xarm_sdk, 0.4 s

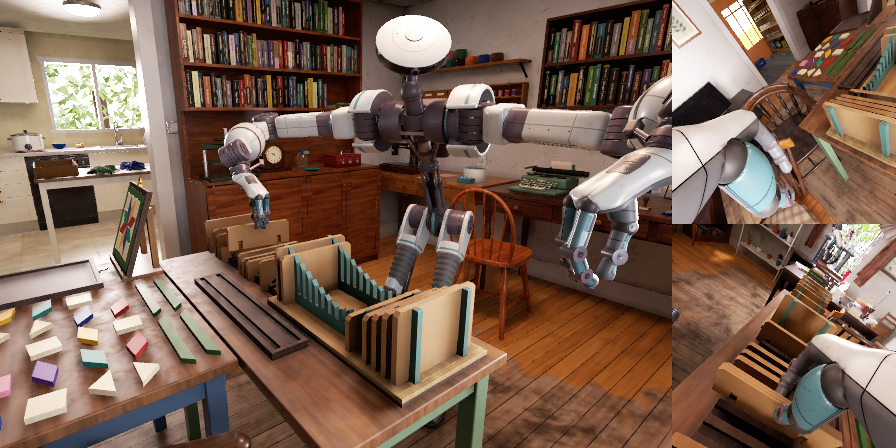R 544 -349 147, 0 -1 -100, 29 96 -1, 8, tips 20 45 154, 30 74 155, 6 73 154. L 804 615 281, 0 0 -100, -76 65 0, 17, tips 19 -40 153, 30 -78 155, 6 -78 155. Base. Camera 1430 637 487, -77 -58 -26, -59 80 -1
right.set_servo_cartesian([544.2, -348.6, 147.1, -179.5, -0.1, 162.9])
right.set_gripper_position(55)
right.move_thumb(20.3, 45.2, 153.8)
right.move_index(30.4, 73.6, 155.1)
right.move_middle(6.5, 73.0, 154.2)
left.set_servo_cartesian([804.3, 615.3, 280.9, 179.8, 0.0, -130.4])
left.set_gripper_position(124)
left.move_thumb(19.1, -40.0, 152.9)
left.move_index(29.6, -77.8, 155.0)
left.move_middle(6.2, -77.8, 154.7)
base.move(0.0, 0.0, 0.0)

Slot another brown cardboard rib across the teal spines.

right.set_servo_cartesian([570.7, -264.8, 195.0, -179.4, -0.3, 162.9])
right.set_gripper_position(0)
right.move_thumb(22.2, 60.0, 149.1)
right.move_index(29.8, 65.4, 151.9)
right.move_middle(6.3, 64.7, 150.1)
left.set_servo_cartesian([804.9, 615.7, 280.1, 179.8, -0.1, -130.4])
left.set_gripper_position(123)
left.move_thumb(18.9, -39.8, 152.7)
left.move_index(29.6, -77.7, 155.0)
left.move_middle(6.2, -77.7, 154.7)
